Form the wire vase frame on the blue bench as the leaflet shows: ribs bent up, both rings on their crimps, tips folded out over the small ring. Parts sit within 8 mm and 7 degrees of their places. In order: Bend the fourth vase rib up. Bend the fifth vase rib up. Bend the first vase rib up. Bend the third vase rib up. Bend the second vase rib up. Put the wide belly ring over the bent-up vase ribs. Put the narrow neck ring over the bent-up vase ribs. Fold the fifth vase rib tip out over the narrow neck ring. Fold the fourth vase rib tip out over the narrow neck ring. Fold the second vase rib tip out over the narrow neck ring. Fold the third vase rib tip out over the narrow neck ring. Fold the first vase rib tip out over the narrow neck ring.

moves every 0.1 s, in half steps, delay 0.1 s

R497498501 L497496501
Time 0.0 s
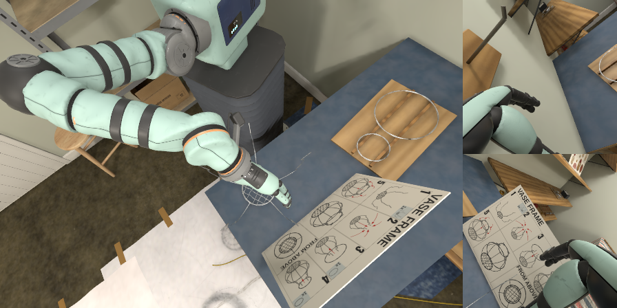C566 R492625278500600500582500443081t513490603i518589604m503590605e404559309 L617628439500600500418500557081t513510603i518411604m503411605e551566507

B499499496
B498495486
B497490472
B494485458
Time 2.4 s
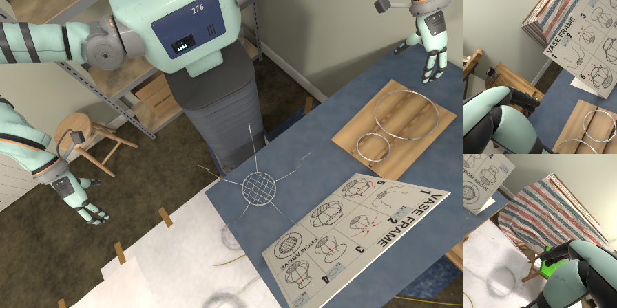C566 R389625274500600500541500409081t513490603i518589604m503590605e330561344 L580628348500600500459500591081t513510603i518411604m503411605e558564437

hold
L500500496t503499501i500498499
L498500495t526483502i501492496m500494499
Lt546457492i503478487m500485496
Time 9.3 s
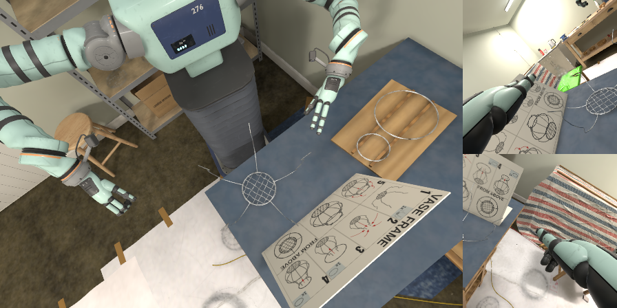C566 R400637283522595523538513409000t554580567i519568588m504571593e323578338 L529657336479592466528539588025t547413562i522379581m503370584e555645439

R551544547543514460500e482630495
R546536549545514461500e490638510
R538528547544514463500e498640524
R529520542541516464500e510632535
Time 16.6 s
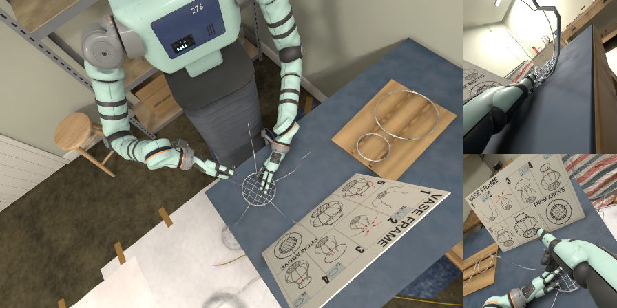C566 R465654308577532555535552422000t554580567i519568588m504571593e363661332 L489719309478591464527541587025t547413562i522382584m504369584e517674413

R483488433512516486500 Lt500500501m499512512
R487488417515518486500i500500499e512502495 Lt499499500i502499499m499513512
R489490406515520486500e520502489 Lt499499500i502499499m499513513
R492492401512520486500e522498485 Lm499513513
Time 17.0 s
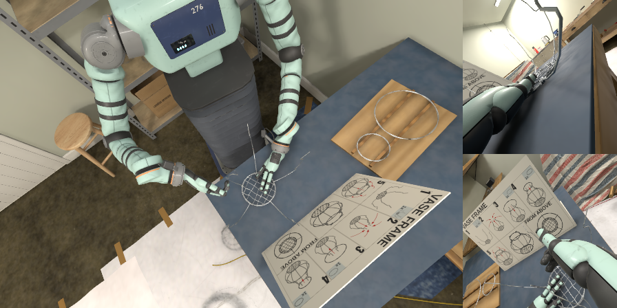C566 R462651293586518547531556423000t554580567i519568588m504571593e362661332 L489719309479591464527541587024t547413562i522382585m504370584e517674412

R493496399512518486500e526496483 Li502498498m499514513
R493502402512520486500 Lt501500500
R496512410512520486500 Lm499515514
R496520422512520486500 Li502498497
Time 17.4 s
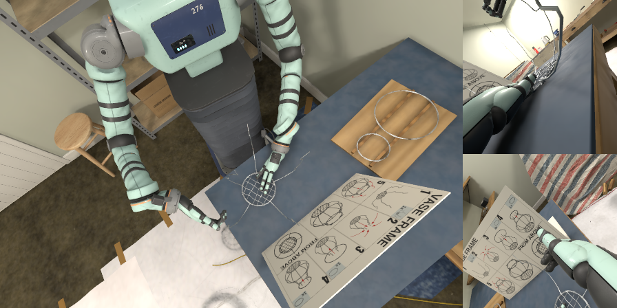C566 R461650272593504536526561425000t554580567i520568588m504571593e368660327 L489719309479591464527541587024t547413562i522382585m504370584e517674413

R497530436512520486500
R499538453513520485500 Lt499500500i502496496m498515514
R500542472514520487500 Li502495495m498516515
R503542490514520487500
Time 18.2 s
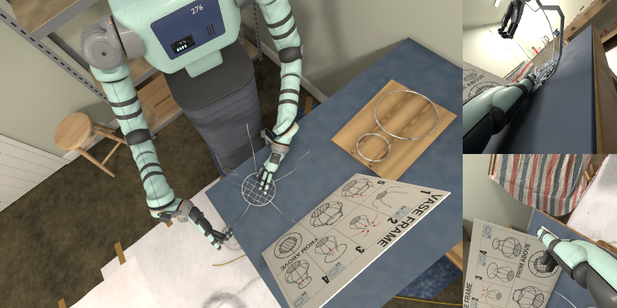C566 R463660263598480508520570432000t554580567i519568588m504571593e378667336 L489719308479591464527541587026t547413562i524377578m503370585e517674412

R538462551500500500500 L502510501507500499500i499501501m499517515
R543462559i500499500 Li498501501
R545468562 Li499501501
R546474565 Li499500500
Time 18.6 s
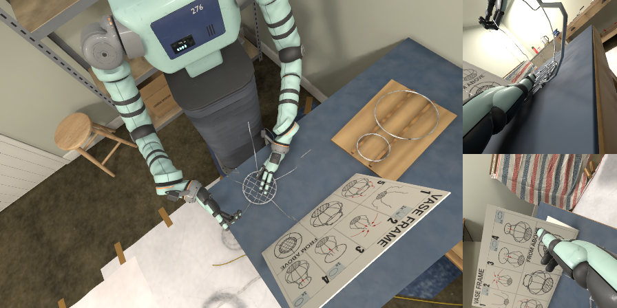C566 R471652275598480507519570431000t554580567i519568588m504571593e380670341 L489718308478591464527541587024t547413562i523379581m503373587e517674412

R545484562e511510522 Li499501501
R540492555e497504510 Li499500499m500514512
R529498542e502504513 Li499500500
R519500527e504504509 Li499500499m499513512
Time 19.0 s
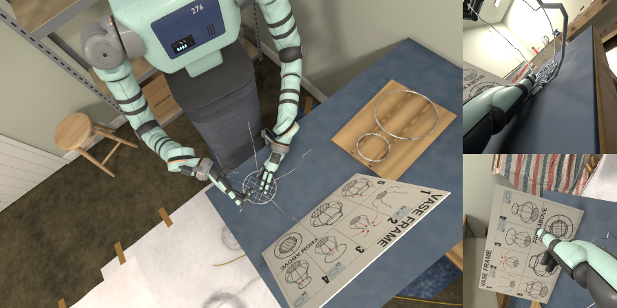C566 R480648289598480507519570431000t554580567i519567588m504571593e382672345 L489718308478591464527541587024t547413562i523380582m503373588e517674412

Rm499499500e502502501 Li499500499
R500498496 Li499500498m499512511
R494492485 Li499500498
R490490481 Li499501499
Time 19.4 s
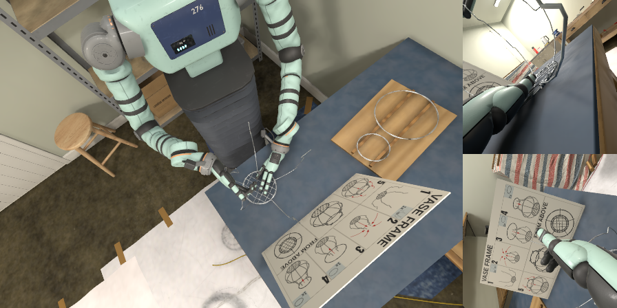C566 R482648291598479507520570431000t554580567i519567588m504571593e382673345 L489718308478591464527541587024t547413562i522379582m503373588e517674412

R493494484 Li499500498m500512510
Rm501500500 Li500500497m500511510
Lm500510509
L500512500i500498495
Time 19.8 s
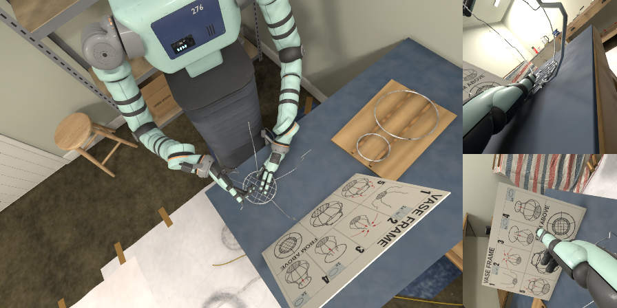C566 R481646289598479507520570432000t554580567i519567588m504570593e381672343 L489719308479591464527541587024t547413562i522379581m504372587e517674412

Li500499497
Li500500501m499510510
Li500499500
R498504495 Li500501504m499510510
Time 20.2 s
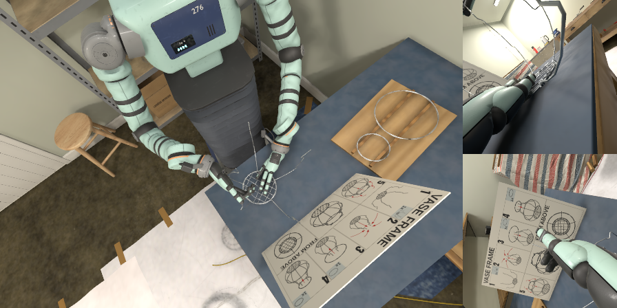C566 R481646289598479507520570432000t554580567i519567588m504570593e381672343 L489719309479591464527541587025t547413562i522378578m504371586e517674412

Li500501502
Li500502503
Lm499510510
hold
R504504489500500504500 Li500502502m499510509
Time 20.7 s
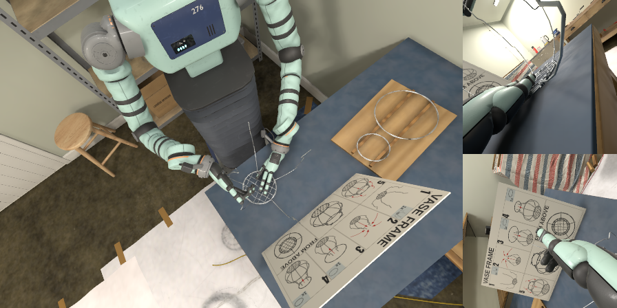C566 R481647289598479507520570431000t554580567i519567588m504570593e381672343 L489719309479591464527541587025t547413562i522378580m504371586e517674412

R511510472497498514500
R520518456495496520500
R531524449494496522500
R539532447494498522500 Li500502502
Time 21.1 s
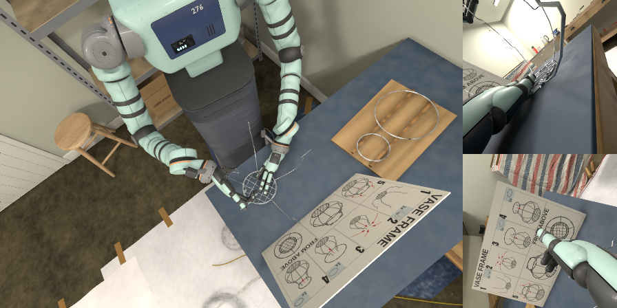C566 R483649284599488509515570430000t554580567i519567588m504570593e383669337 L489719308479591464527541587025t547413562i522379581m504372586e517674412

R545538445494498522500
R550540448494498522500 Li500502503
R554542450494498522500
R558544455494498522500
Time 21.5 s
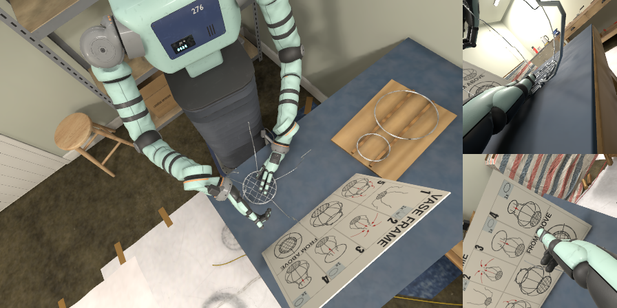C566 R493657273599505512505568427000t554580567i519567588m504570593e392662327 L489719308479591464527541587025t547413562i523379581m504372586e517674412

R558542462494498522500
R559538473493498524500e554452466 Li500502502
R557532484493498524500e548444460
R549526491494498522500e550450473 Lm498509509
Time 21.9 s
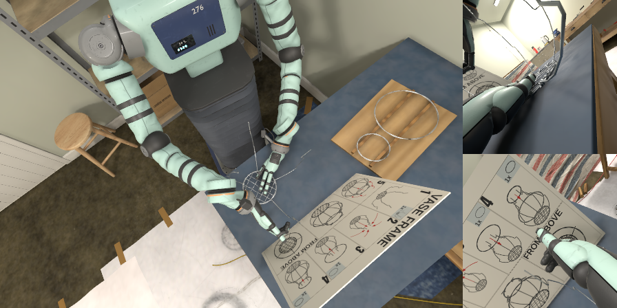C566 R506666266597521514496565424000t554580567i519567588m504570593e404653319 L489719308479591464527541587025t547413562i523379581m504372586e517674412

R543518501494498522500 Li500502503
R533506512494498522500
R516494521494498522500 Li499502503
R496480528496498519500 Li499505505
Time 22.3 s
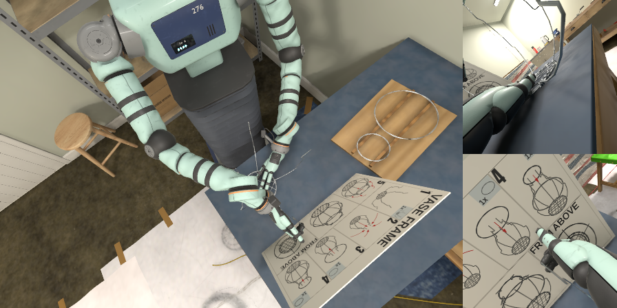C566 R516670267592538514488560421000t554580567i519567588m504570593e414644316 L489719309479591464527541587025t547413562i523378580m504372586e517674412

R479466534 Lm498509509
R466460540 Li499504504
R455458551 Li500502502m499508508
R450458557
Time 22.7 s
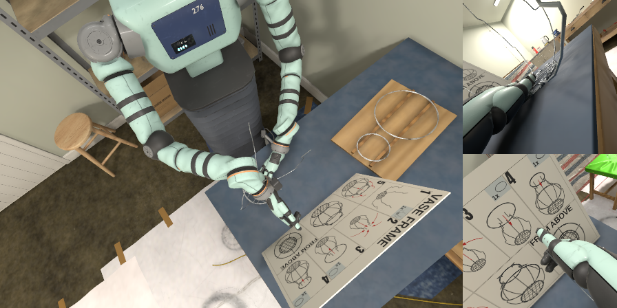C566 R512664275588545514483557420000t554580567i520568588m504570593e410647316 L489719308478591464527541587024t547413562i522380581m504372586e517674412

R451458555
R452464553
R452480553 Lm499507508
R458492545
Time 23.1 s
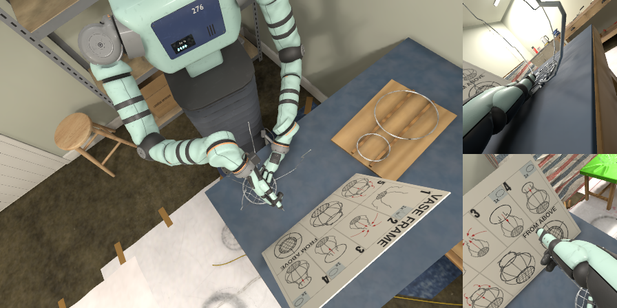C566 R501655288588545513483557419000t554580567i520567588m504571594e401654319 L489719309478591464527541587025t547413562i523379581m504372586e517674412

R471498532m499499499 Li499503503m498507507
R484500516
R494500503
R504494493m500498500 Lm499507507
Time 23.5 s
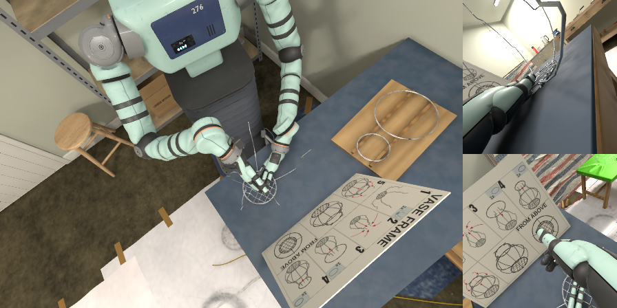C566 R494653296588545514483557419000t554580567i520567588m504572593e396658322 L489719309479591464527541587025t547413562i522379581m503371586e517674412

R511490485m500498500 Lm499508508
R509492484m500499500 Li499503504
R504496489
Rm500501500
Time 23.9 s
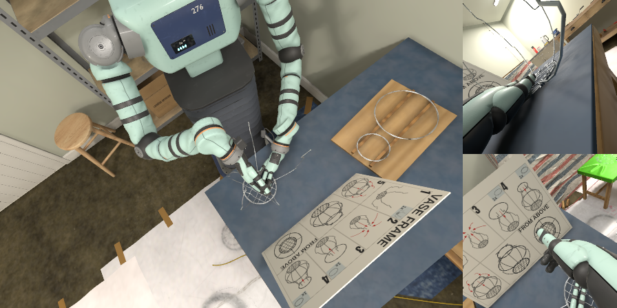C566 R496652294588545514484557420000t554580567i520567588m504570593e397656321 L489719308479591464527541587025t547413562i522379581m503371586e517674412

Lm500507507
hold
R505494498499496497500 Li500503503
R519482504498488495500
R523478520499484493500
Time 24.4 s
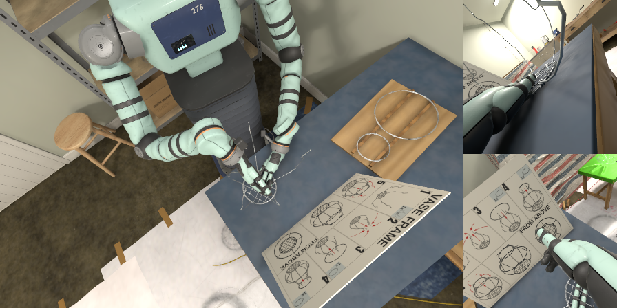C566 R496651294588545515485557419000t554580567i520567588m504571593e398656320 L489719308479591464527541587025t547413562i522379581m503371586e517674412

R519482543499482490500 Li499504504
R512492564499482490500
R504502583499482490500
R498510593499482490500
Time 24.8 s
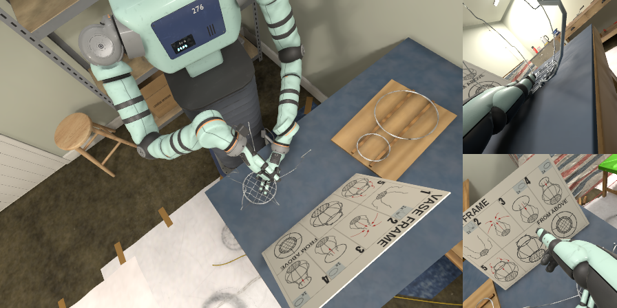C566 R501647304588539526499556417000t554580567i520567588m504571593e399657322 L489719308478591464527541587025t547413562i523379581m504371586e517674412

R495516598500482491500
R490522598499480493500e486532538
R487526596498480492500e480530539
R483530594499480490500e474532545 Li499504505
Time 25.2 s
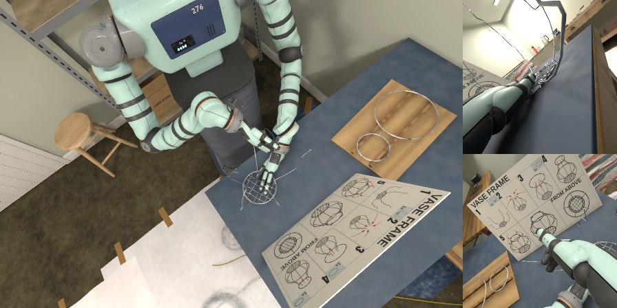C566 R499650327586534537514555418000t554580567i520567588m504571593e396664330 L489719308478591464527541587025t547413562i522380581m503371586e517674412

R480532592500482491500e470530549
R475538589500482491500
R469544583499480490500
R463550573498480492500 Li499504504
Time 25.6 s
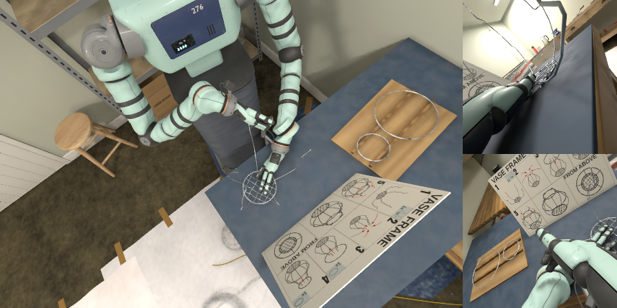C566 R495656349583528548529552420000t554580567i520567588m504571593e387670340 L489719308478591464527541587025t547413562i522379581m503371586e517674412

R459550557500480491500
R456550537500480491500e434494506
R456548517500482491500e436482487 Lm500506507
R463536493499482493500e449474469
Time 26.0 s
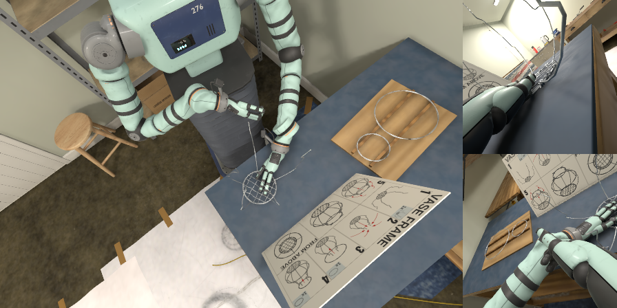C566 R486667363577523560544548424000t554580567i520567588m504571593e372671346 L489719309478591464527541587025t547413562i522379581m503371586e517674412

R470520472498480492500e463464447
R482498458499484493500e481460436 Lm500505506
R494472446e500462440 Li500504504
R502460435e507460442 Lm500506507
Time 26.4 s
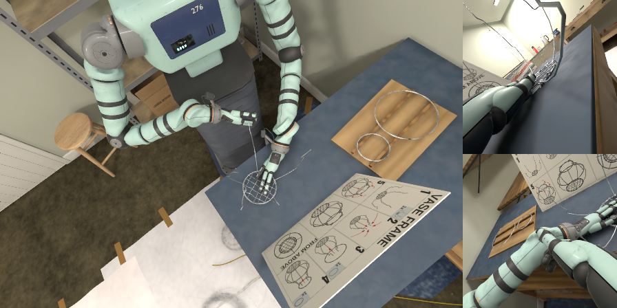C566 R479671359570520569556544430000t554580567i520567588m504571593e362663334 L489719309479591464527541587025t547413562i522379581m504370585e517674412

R507458423e509454439 Lt499500500
R505462413e509446436 Li499504505m500507507
R505470411e507440439 Lt501500500
R505478411e507438447 Lt503501500m500506506
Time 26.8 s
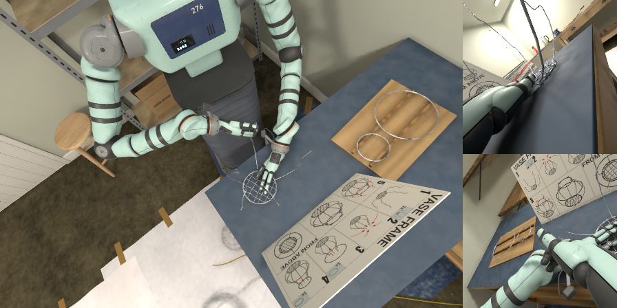C566 R480662344569519569557545431000t554580567i519567588m504571593e363651320 L489719309478591464527541587025t546413562i523379581m504370585e517674412

R504486415e508440454 Li499504504m500507506
R504494429i500501501 Lt499500500
R502498448 Lt499500501
R502500469 Li499504505m500508507
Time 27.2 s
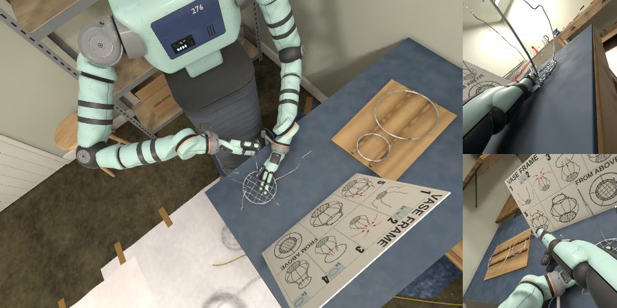C566 R482659327570519569557545431000t554580567i519567588m504571593e364637309 L489719308478591464527541587025t548413562i523379581m504372585e517674412

Ri500501500
R497500501 Lm500507507
R496494511 Lt499499500i500503503m499506506
R498492512i500500499 Li500504504
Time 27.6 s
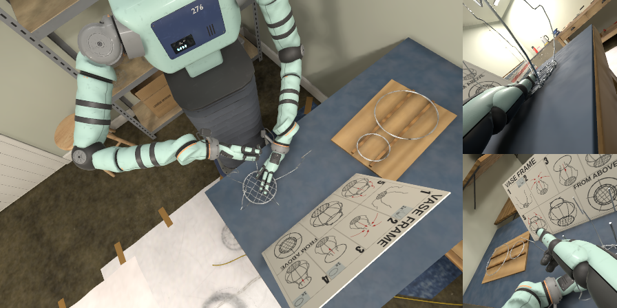C566 R482658324570519569557544431000t554580567i519568589m504571593e364635307 L489719308478591464527541587025t547413563i522379581m504372585e517674412

Li500503503
Lt501500500i499505505
Lt501500500
Lm499507508
R514496499498496503500 Lt499500500
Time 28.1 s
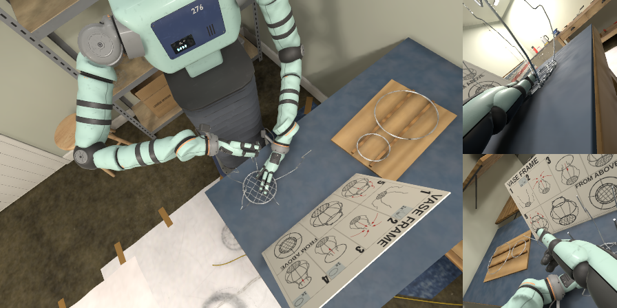C566 R482657326570519569557544431000t554580567i519568588m504571593e364636308 L489719309478591464527541587025t547413563i523379581m504372585e517674412

R540488507496488511500
R569484509493482517500
R589484505492480518500 Lm500506507
R599486499492482518500
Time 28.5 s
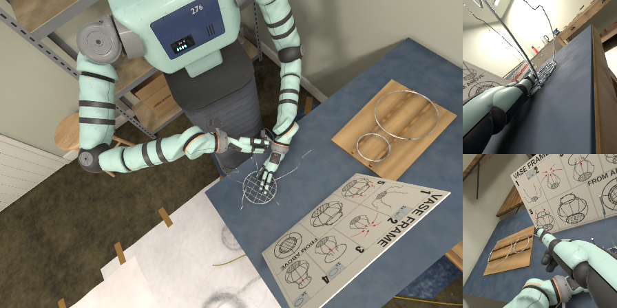C566 R490655329562526574559546434000t554580567i519568588m504571593e375632303 L489719309479591464527541587025t546413563i522380581m503372586e517674412

R603492492492482518500 Lm499505506
R599500487492482518500
R592508483492482518500 Lm499506506
R577522482489482519500 Lm499507507
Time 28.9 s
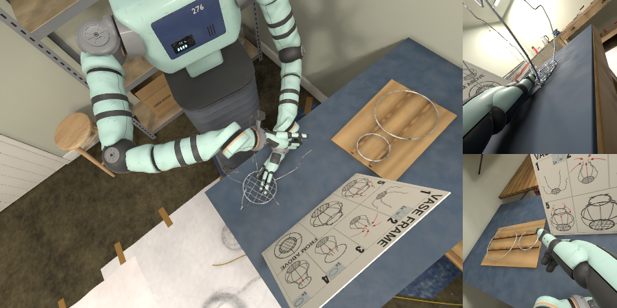C566 R512654329546538580562551440000t554580567i519568588m504571593e402623300 L489719309478591464527541587025t546413563i523380581m504371586e517674412

R557536480490484517500
R532546477492484518500 Lm499505506
R507552476492482518500
R482546478490482517500 Lm499505505
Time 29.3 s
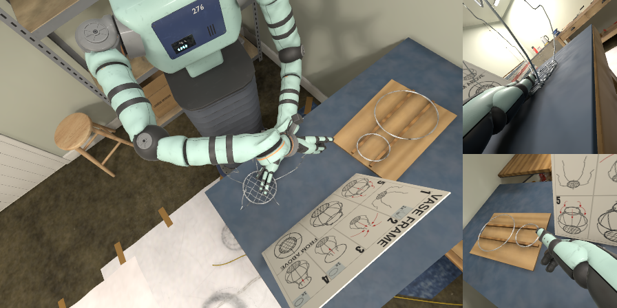C566 R524661326528548583562557446000t554580567i519568588m504571593e422622307 L489719309478591464527541587025t546413563i523380581m504371586e517674412

R461532480490482517500
R450508479492486514500 Lm499506507
R448480478 Lm499507507
R446458474 Lm499506505
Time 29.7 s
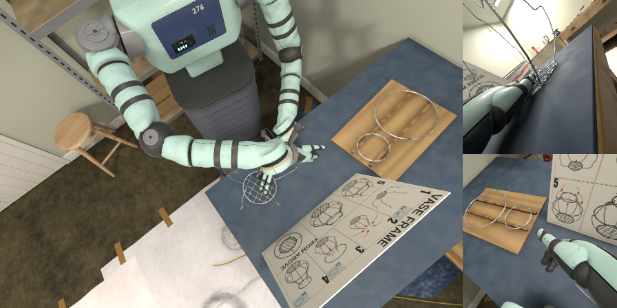C566 R517668322511556582562561450000t554580567i519568588m504571593e424621308 L489719308478591464527541587025t546413563i522380582m504371585e517674412

R442444472502500501500i500499500 Li499503504
R436448471
R426460468
R423474466m500498500 Li499503504m500505505
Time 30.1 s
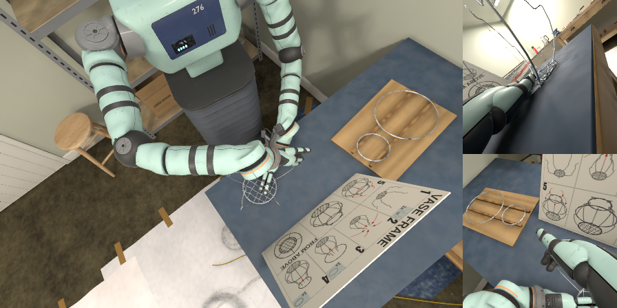C566 R504658317510557582562561450000t554580567i519568588m504572593e410616300 L489719309478591464527541587025t546413563i523379581m503371585e517674412

R425486467
R440494473
R459498479m500498500 Li499504505
R476498486m500498500
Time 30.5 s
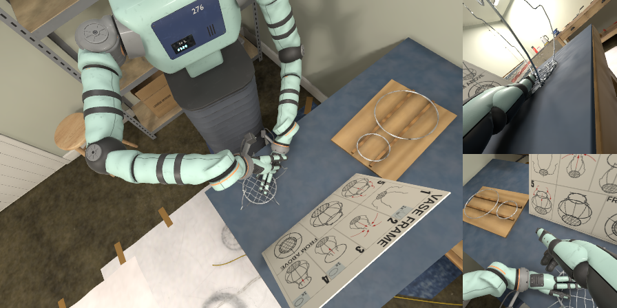C566 R489654311510557582562561450000t554580567i519567588m504571593e395614297 L489719309478591464527541587025t547413563i523378580m504371585e517674412

R492498493m500498500
R504494498 Li499505505
R513490501
R519480504 Lm500504506
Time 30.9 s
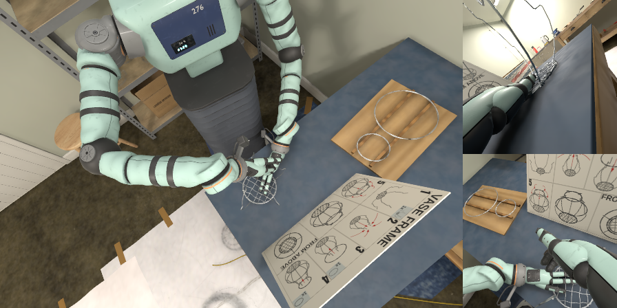C566 R487653310510556582562561451000t554580567i519567588m504570593e393613297 L489719309478591464527541587025t547413563i523379581m504371585e517674412

R517464503m500501500
R513448501 Lm500506507
R510434499 Lm500508508
R505444498 Li499505504
